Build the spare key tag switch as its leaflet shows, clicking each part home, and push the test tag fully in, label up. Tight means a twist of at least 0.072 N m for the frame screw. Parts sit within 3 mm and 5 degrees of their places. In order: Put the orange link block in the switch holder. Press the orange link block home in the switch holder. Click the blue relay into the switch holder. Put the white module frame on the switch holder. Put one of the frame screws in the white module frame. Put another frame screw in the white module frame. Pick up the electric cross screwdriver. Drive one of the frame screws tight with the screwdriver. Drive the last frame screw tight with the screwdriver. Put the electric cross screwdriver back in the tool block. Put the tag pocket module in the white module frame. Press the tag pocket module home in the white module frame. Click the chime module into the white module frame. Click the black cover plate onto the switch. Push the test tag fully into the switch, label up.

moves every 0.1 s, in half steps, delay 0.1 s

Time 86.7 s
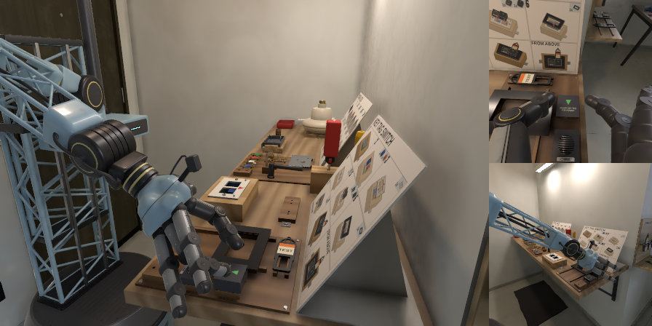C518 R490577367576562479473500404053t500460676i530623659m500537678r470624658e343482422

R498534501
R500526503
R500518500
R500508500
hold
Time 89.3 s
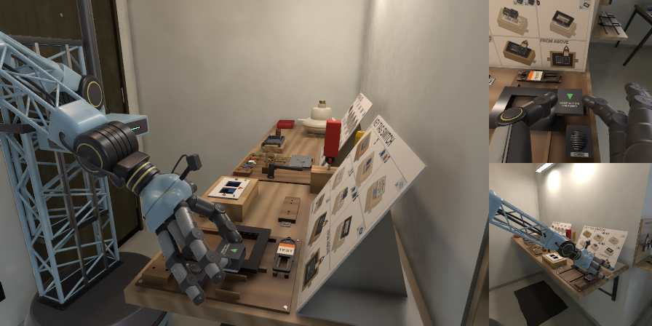C518 R489575378576561479473501404043t500464675i530602673m500531678r470597676e348466428

R495490602500498500500i500495502
R494490608
R494490610
R497488611i500498501
R497488611
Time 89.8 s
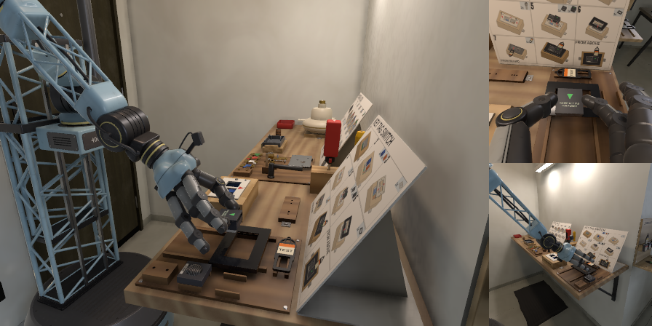C518 R488572403577561480474500403043t500464675i530596676m500531678r470594676e359446442

R494490610
R495490612
R495490612
R495490609
R496492604
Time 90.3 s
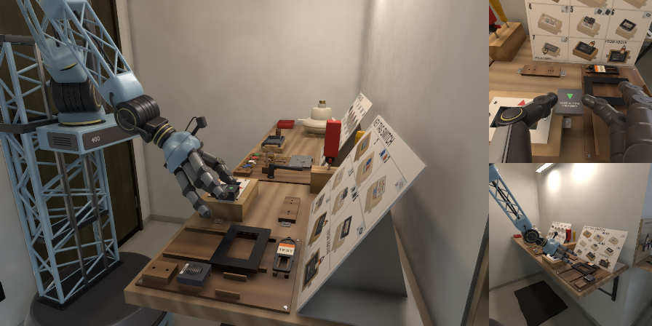C518 R486569435577561480474500403043t500464675i530594677m500531678r470595676e374428463

R498502582
R497514555
R499514526
R500506507
hold
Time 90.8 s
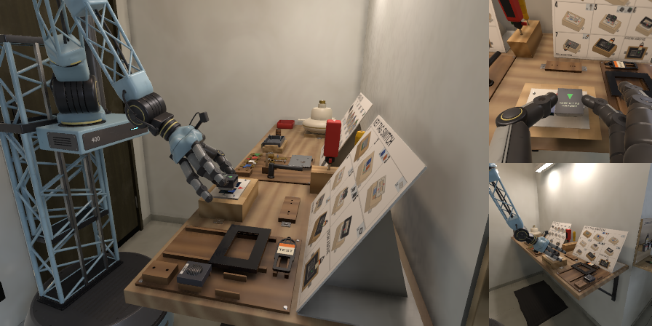C518 R485571451576561480474500403043t500464675i530594677m500531678r470595676e380425469

hold
hold
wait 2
R498510501
R498520501502502499500
R500520500
